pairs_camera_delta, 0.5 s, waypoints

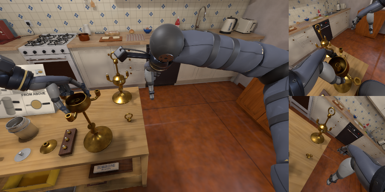R 21 -37 446, 0 74 67, -10 -67 74, 96, tips 15 -12 123, 21 106 124, 4 106 125, -13 107 122, -28 104 102. L -242 22 405, 43 78 46, -39 62 -68, 76, tips 14 -2 125, 23 -92 126, 6 -93 125, -10 -43 56, -22 -41 51. Base. Camera 561, 0 -74 -67

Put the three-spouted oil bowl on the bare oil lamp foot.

R: position x=+0 y=+0 z=+0 | L: position x=-1 y=+50 z=+45 rotation rx=+0.0 ry=-0.1 rz=+0.0 grip=-15 thumb thumb_x=+3 thumb_y=-27 thumb_z=-1 index index_x=-2 index_y=+14 index_z=+1 middle middle_x=+0 middle_y=+13 middle_z=-1 ring ring_x=+0 ring_y=+0 ring_z=+0 little little_x=+1 little_y=+1 little_z=+1 | base forward=+0 left=+0 turn_left=+0.0
